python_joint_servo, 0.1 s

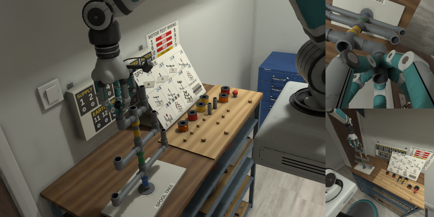R joints -29 19 99 0 61 -29, 525 257 381, 0 1 -100, 55 84 1, 14, tips 0 -14 146, 14 -4 146, 9 12 146, -9 13 147, -14 -4 146. Torso joints 861. Base. Camera 12 757 767, 51 -70 -50, -84 -54 -10
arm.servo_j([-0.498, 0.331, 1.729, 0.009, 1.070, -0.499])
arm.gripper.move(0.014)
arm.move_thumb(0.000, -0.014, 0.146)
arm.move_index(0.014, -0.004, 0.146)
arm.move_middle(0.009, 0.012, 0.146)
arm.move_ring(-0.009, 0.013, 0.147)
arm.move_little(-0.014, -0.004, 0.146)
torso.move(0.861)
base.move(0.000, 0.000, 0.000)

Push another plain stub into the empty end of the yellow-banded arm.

arm.servo_j([-0.497, 0.347, 1.745, 0.009, 1.040, -0.500])
arm.gripper.move(0.000)
arm.move_thumb(0.000, 0.004, 0.135)
arm.move_index(-0.012, 0.006, 0.128)
arm.move_middle(-0.004, -0.010, 0.129)
arm.move_ring(0.006, -0.011, 0.128)
arm.move_little(0.009, 0.005, 0.130)
